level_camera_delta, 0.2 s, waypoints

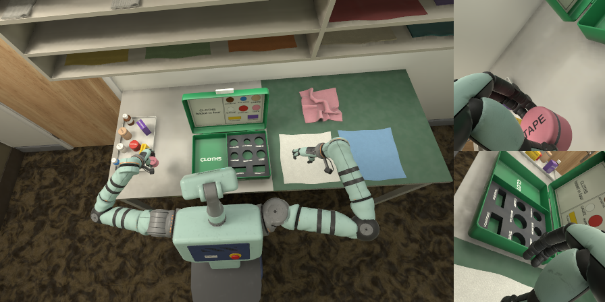R 266 1027 389, 0 100 0, -91 0 42, 48, tips 13 9 104, 18 69 106, 3 70 105. L -443 1066 420, 0 100 0, -6 0 -100, 39, tips 13 -10 104, 17 -62 106, 4 -62 105. Base. Camera 1209, -7 92 39, 100 7 0

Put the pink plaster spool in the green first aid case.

R500500500500500500501t500500500i500500500m500500500 L529501508500499500485t500485498i500508499m501507497 B500499500
